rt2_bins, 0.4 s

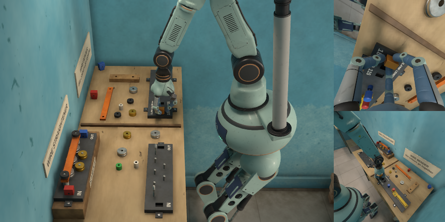R 298 -60 34, 3 2 -100, 98 -20 3, 22, tips 0 -19 144, 17 8 145, -17 9 144. Base. Camera 557 1421 1132, -15 -79 -59, -98 18 1

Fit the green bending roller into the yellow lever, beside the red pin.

0 128 128 132 128 128 128 180 128 124 129 132 131 129 124 131 129 128 128 128
